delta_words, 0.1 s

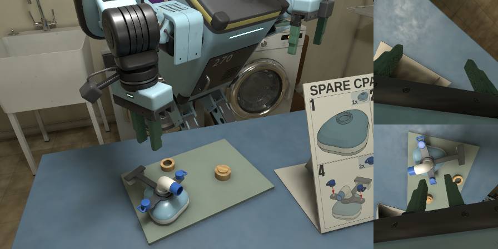R -87 311 420, 1 100 0, -76 1 65, 31. L 315 239 734, 0 100 0, 79 0 61, 110. Camera 495, -2 55 83, 100 4 0

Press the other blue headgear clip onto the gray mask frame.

R right 2 up 3 away 4 tipaway 0 L near 1
